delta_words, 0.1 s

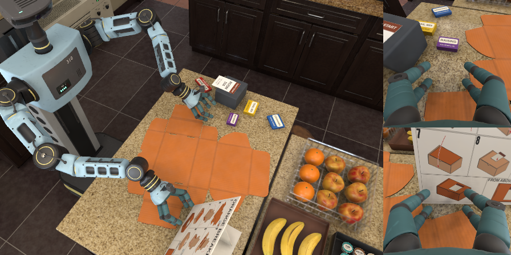R -45 967 353, 67 56 -48, -52 -11 -85, 61, tips 19 -39 131, 19 39 131, -19 38 131, -19 -38 131. L 68 972 821, 75 64 -16, -21 0 -98, 60, tips 19 38 131, 19 -38 131, -19 -38 131, -19 38 131. Base. Camera 1883, -1 80 60, 100 1 0

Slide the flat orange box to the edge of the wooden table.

R down 11 away 1 open 1t500500500i500500500m500500500r500500500 L down 10 near 2 tipaway 0 open 1t500500500i500500500m500500500r500500500 B500500500
